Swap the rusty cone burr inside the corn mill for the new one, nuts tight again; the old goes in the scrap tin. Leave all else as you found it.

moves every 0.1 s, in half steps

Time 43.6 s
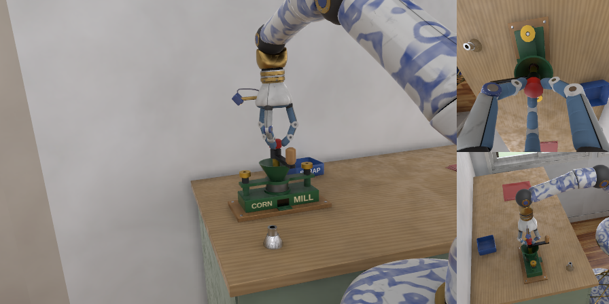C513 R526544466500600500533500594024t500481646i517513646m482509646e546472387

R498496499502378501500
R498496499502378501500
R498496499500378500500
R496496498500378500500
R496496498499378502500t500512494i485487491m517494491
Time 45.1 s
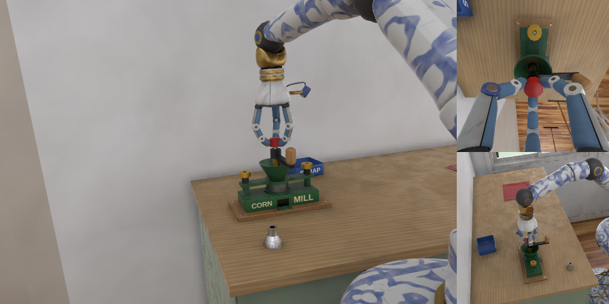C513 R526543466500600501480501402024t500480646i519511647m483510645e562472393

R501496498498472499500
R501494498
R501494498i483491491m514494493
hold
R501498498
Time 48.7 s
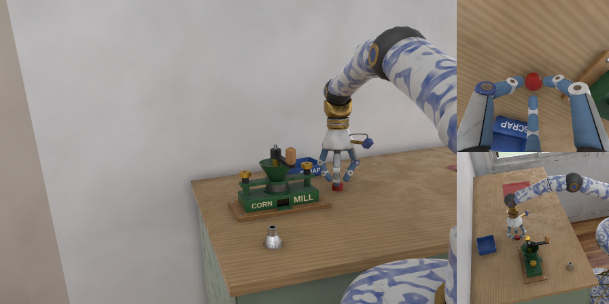C513 R573578489501600501402501481039t500473646i524516647m477514646e576497410

R479420488500512500500m497501500
R459414479500518500500
R443412471500518500500t500499500
R432416466498520499500
R425422463498520499500
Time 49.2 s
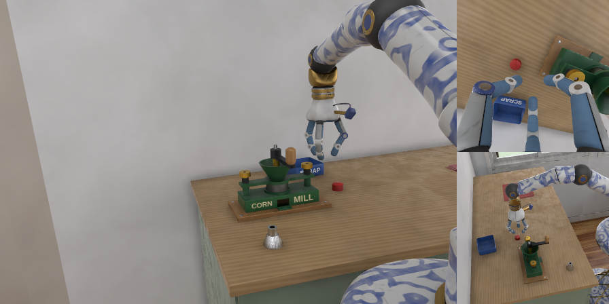C513 R559556483501600501400501497042t500471646i525515647m475515646e570483403

R420430458497522501500
R418434458497522501500
R415440456500520500500
R413446455500520500500
R415456456497520501500
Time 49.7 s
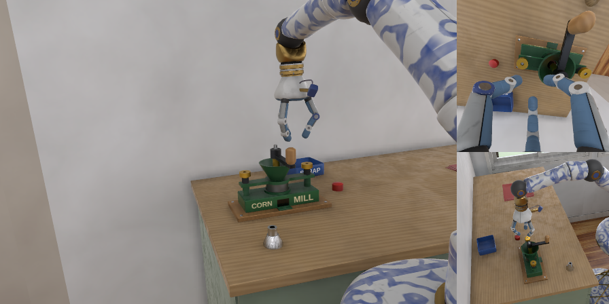C513 R537540471501600501401500516042t500471646i525515647m475515646e560473393

R423468462497520501500
R442488473500520500500
R465506481500516500500
R486510491499510502500
hold
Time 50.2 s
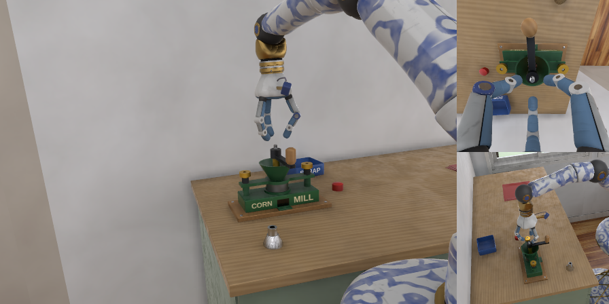C513 R526539466500600501405500530042t500471646i525515647m475515646e555471389

R500500500500500500500
hold
R500502500i499499500
R502518501500496500500
R501534503500492500500
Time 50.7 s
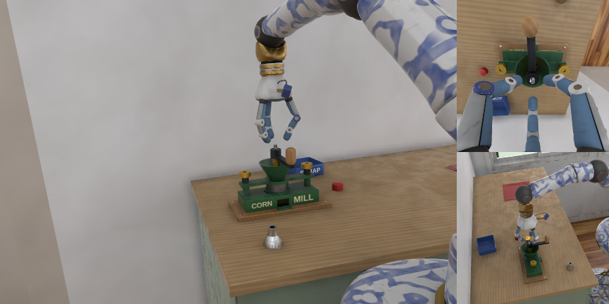C513 R526541466500600501404500528041t500471646i524514647m475515646e554471390

R499544502
R499546502
R500536500
R503524499
hold
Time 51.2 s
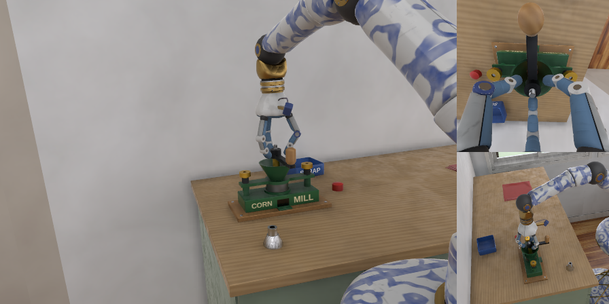C513 R526551466501600501403500526041t500471646i524514647m475515646e554473391

R500502500
hold
R500500500
Rt500502500i497499500m502499500
Rt500504500i496498500m504498500
Rt500504500i496498500
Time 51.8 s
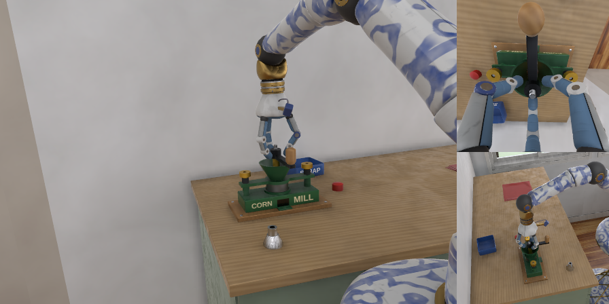C513 R526551466501600501404500526036t500474646i522513647m477513646e554473391

Rt500504500i496497500m504498500
Rt500504500i496497500m504498500
Rt500504500i496497500m504498500
Rt500504500i495498500m504498500
R500500500500502500500t500502500i499500499m504498500
